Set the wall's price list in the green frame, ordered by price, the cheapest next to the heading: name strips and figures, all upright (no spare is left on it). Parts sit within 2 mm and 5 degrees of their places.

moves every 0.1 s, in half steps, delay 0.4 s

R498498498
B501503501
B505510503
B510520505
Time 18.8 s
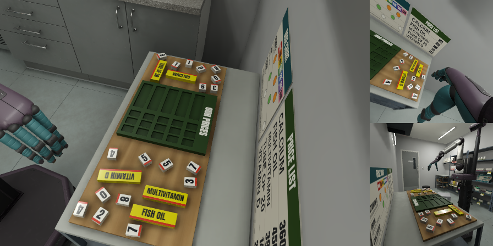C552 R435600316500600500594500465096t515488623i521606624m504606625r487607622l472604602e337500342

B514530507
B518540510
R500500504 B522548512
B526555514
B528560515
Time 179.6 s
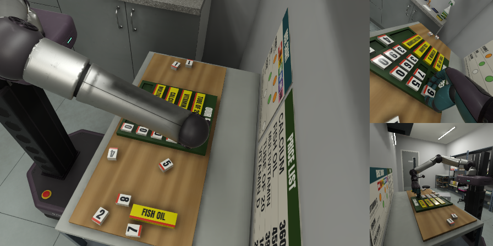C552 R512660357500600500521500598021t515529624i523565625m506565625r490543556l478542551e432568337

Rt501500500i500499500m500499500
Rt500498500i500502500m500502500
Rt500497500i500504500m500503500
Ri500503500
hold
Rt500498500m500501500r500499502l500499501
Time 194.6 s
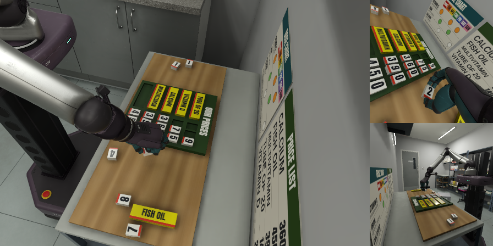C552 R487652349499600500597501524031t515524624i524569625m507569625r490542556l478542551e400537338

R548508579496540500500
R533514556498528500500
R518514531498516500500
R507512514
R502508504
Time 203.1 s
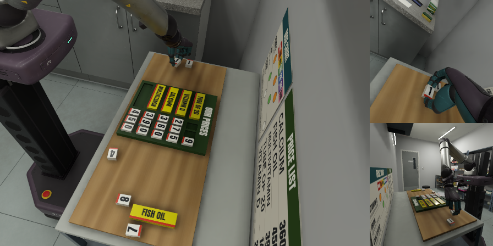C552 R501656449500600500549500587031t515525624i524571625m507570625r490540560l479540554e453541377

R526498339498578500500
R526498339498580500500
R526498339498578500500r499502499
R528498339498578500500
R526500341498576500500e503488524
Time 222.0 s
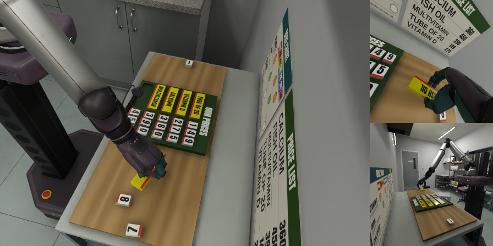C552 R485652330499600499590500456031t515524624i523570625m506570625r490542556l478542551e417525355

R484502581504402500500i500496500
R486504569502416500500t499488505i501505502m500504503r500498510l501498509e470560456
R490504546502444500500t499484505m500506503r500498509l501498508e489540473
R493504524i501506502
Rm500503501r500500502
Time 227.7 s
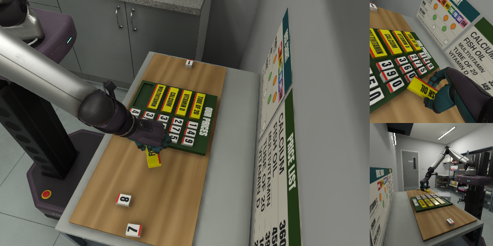C552 R485652347500600500596500529031t515524624i524570626m507570625r490541558l478541552e397538337

R484498579502402500500
R482498579502402502500
R482500581500402500500
R484498579500402500500
R482500581500404500500
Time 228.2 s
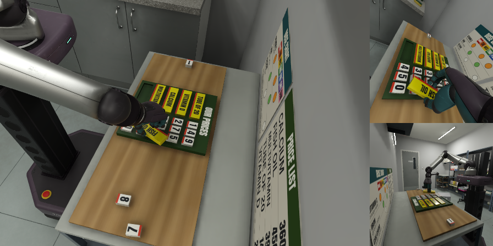C552 R481652364500600500549500587031t515524624i524570626m507570625r490542556l478541551e398551329

R484498579500404502500
R484498579500404502500
R484498579500402502500
R484498579500402500500
R482500579500402500500
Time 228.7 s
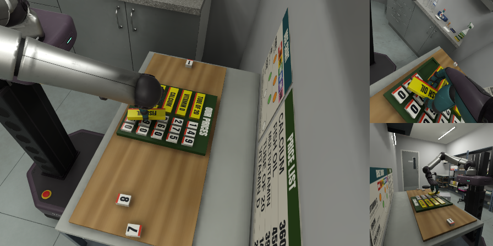C552 R478652380500600500482500598031t515524624i524570626m507570625r490542556l478541551e413557331

R482500579500404500500e593516553
R484502575500408500500e589516557
R485506567500418500500e579516556
R487510553500434500500e564512549
R490514540500452500500e548514538
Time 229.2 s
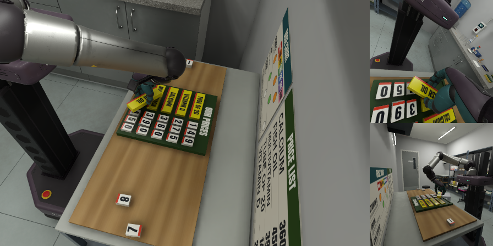C552 R475652396500600500424500565031t515524624i524570626m507570625r490542556l478541551e432560340

R493514524500472500500
R495514512500486500500
R498510504
hold
hold
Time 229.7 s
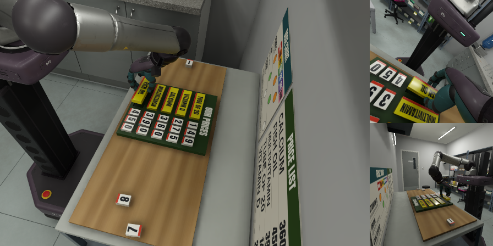C552 R472654406500600500403500526031t515524624i524570626m507570625r490542556l478541551e443562348

hold
R498504498498502502500
R498510498496502502500t503519495r499501499
R498514498
R498516500
R498514500
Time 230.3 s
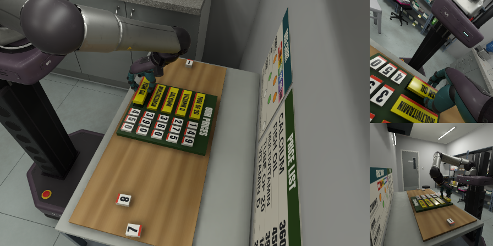C552 R472656407500600500403500523031t515524624i524570626m507570625r490542556l478541551e446563350

R498512500
R498508500
R498506500
hold
Rm499492498
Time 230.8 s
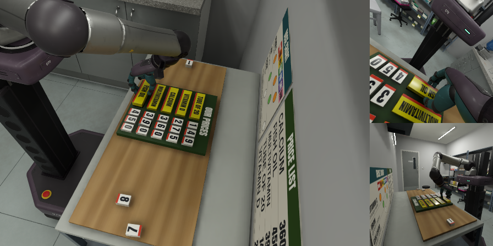C552 R472659407499600498403500523031t516524624i524570626m507570625r489543556l478541551e447565350

hold
R498500500
hold
hold
hold
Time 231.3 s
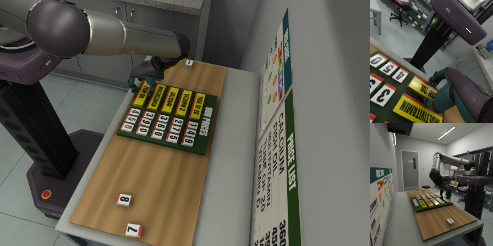C552 R472660407499600498403500523031t516524624i524570626m506570625r489543556l478541551e447565351

R498498502t501515496i499492498m500494498
Rt500505499i500497499m500498499
Rt500499500i500501500m500501500
Rt500497500i500503500m500503500
Rt500497500i500504500m500504500
hold
Rm500501500
Rt499497500
R498500500
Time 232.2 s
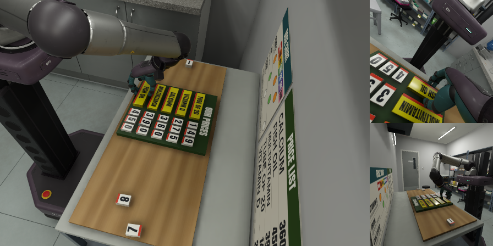C552 R472660407499600498403500523036t516522624i524573626m506573625r489543556l478541551e447565351

R496500500t499496500
R494500500
R494496500
R496492500
R498486500t500497500
R498482500
R498476500
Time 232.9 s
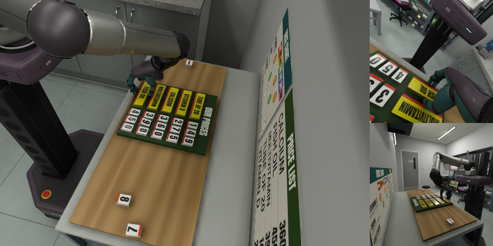C552 R472660407499600498403500523039t516520624i524574625m506574625r489543556l478541551e447565351

R498472500500502500500i499499500r501497510l501498508
R498470498500508500500t500505500i499497500m500498500
R498470494500518500500t500501500i500499500m500499500
R501476486500538500500t500506500i500498500m500497500l500500502
R501484478500558500500t500500501i500501500m500501500l500500501e452492460
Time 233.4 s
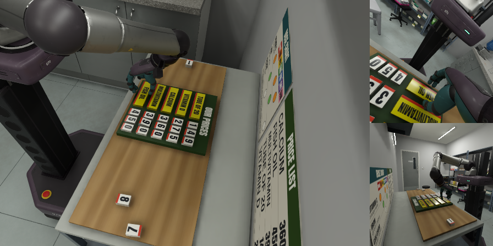C552 R472657407499600498403500523042t515517624i524574625m506574625r489543556l478541551e446563350

R503492472500574500500i500501500e439496449
R504496466500584500500t500498500
R504498466502590498500
R504498466502592498500
R504498466500592498500
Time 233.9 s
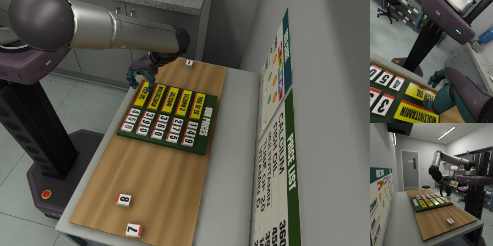C552 R472653405499600498410500545037t515521624i524573625m506572625r490540566l479539559e439560345

R502498466500592500500
R504500466500592500500
R504500466500592498500
R504498466500592498500
R502498466500592498500
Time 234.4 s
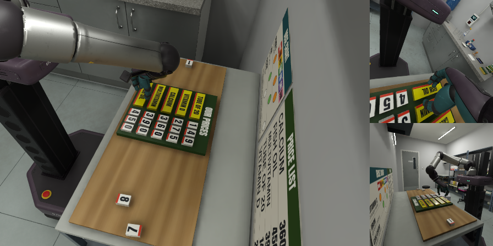C552 R473652399499600499448500586039t515519624i524574625m506574625r490540566l479539560e426558337

R502498466500590498500
R504500466500590498500
R504500466500592498500
R504498468500592498500
R504498468500592498500
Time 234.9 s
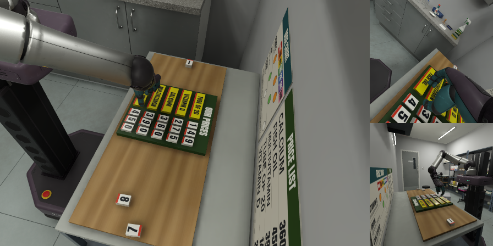C552 R475652391499600500518500598039t515519624i524574625m506574625r490540566l479539560e408549333

R504498466500592498500
R504498466500592500500
R504500468498592500500
R504500468498590500500
R504500468498590500500
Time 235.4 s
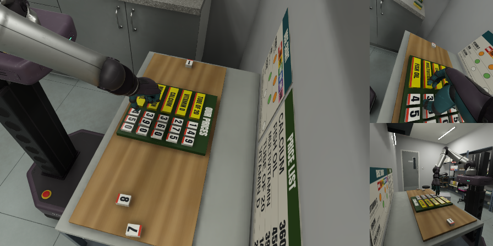C552 R476652385499600501574500568039t515519624i524574625m506574625r490540566l479539560e402537339

R502500468498582498500
R501500472498572500500
R501502480496554500500
R501504486498536500500
R498504494498520500500
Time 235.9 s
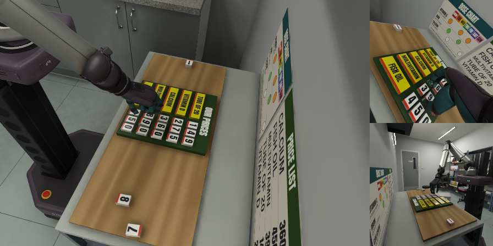C552 R477653378499600501600500510039t515519624i524574625m506574625r490540566l479539560e411524353

hold
hold
hold
hold
hold
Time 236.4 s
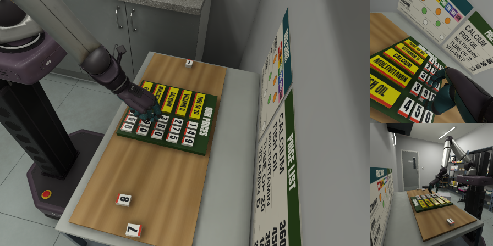C552 R478653374500600501598500478039t515519624i524574625m506574625r490540566l479539560e418521360

R500514500
R500526500
R500532500
R500526500
R498516502
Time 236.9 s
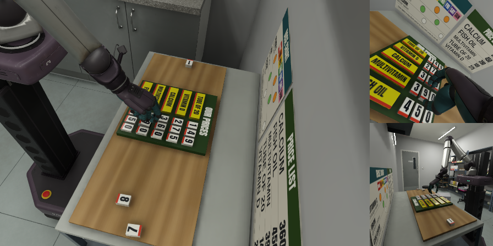C552 R477654374500600500597500477039t515519624i524574625m506574625r490540566l479539560e418522360

R498510502i500499500
R500506500t500506499i500497499m500497499l500500499
R504504500t501512498i499494499m500494498r500501498l500500497
Rt501519496i499491498m500491497r500500497
Rt501514497m500494499l501500497
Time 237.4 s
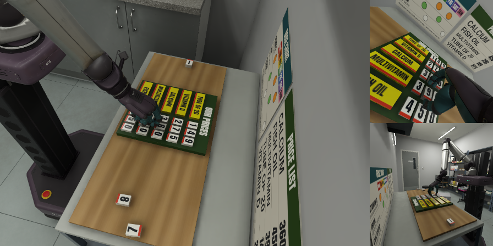C552 R478659374500600500597500477039t515520624i524573625m506574625r490540566l479539560e421526356

R498498500t500496501i501504501m500504502r500500502l500500502
R496500500t500493502i501508502m500506502r500500502l500500502
Rt500492502i501509502
R494500502t500495500r500500501l500500501
R496492502t500498500i500502500m500502500
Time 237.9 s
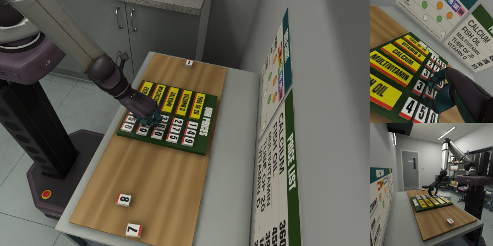C552 R478659374500600500597500477028t515526623i523567624m506569624r491540563l479539557e422527356

R496482502
R498470500t500497500i500500499
R498464500t500499500m500499500
R498470500t500501500i500499500
hold
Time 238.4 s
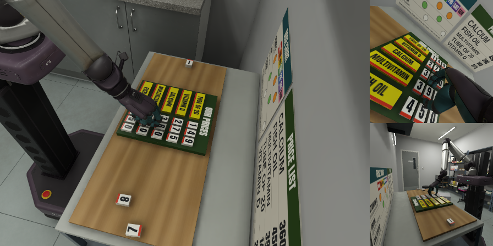C552 R478659374500600500597500477039t515521624i524575626m506574625r491540566l479539559e422527356

hold
hold
hold
R491486490502498500500t500489500i500511500m500512500
R483476477506498502500t500484500i500516500m500516500
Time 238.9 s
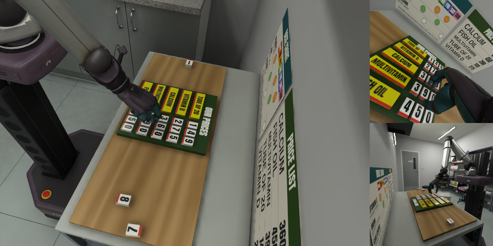C552 R478654374500600500597500477039t515520625i524574626m506573625r491540566l479539559e418522361

R466472450512500505500i500514500
R450478427518500507500
R437478405522500507500
R425474392526500509500
R422468386528500509500
R420464386528500509500e373518472
